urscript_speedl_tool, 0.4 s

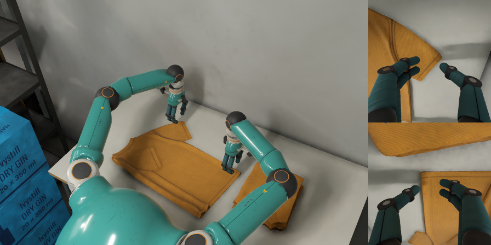R 132 1261 1053, 0 100 0, -60 0 -80, 40, tips 0 -29 145, 12 28 147, -12 28 146. L -86 1262 1341, 0 100 0, 61 0 80, 40, tips 0 29 145, 12 -28 146, -12 -28 147. Camera 1327, -3 70 72, 100 5 0

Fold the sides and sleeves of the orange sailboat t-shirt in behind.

speedl(in_tool([0.000, 0.000, 0.010, 0.00, 0.00, 0.00]), a=5) # right
rq_move(174) # right
set_thumb([0.000, 0.000, 0.000]) # right
set_index([0.000, 0.000, 0.000]) # right
set_middle([0.000, 0.000, 0.000]) # right
speedl(in_tool([0.001, -0.002, 0.010, 0.01, 0.00, 0.00]), a=5) # left
rq_move(173) # left
set_thumb([0.000, 0.000, 0.000]) # left
set_index([0.000, 0.000, 0.000]) # left
set_middle([0.000, 0.000, 0.000]) # left
